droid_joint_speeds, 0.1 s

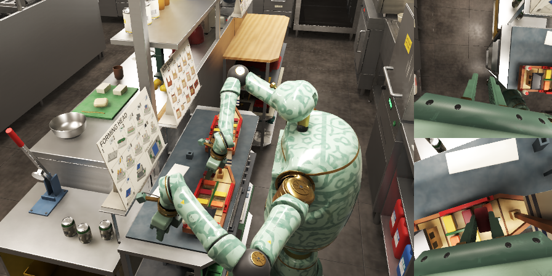R joints 122 16 -126 123 99 -71 131, 405 -79 1024, 32 -6 -95, -9 -100 3, 26. L joints 114 80 -89 113 133 -114 62, 424 399 1176, 25 -5 -97, -18 -98 1, 24. Torso joints 381. Base. Camera 69 1137 2081, 22 -79 -57, -97 -26 -2

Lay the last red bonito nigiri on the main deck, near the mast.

[-0.16, 0.16, -0.17, 0.62, -0.68, 0.02, 0.44, 0.79, 0.00, 0.00, 0.00, -0.01, 0.00, 0.01, -0.01, 0.78, 0.000, 0.000, 0.000, 0.00]
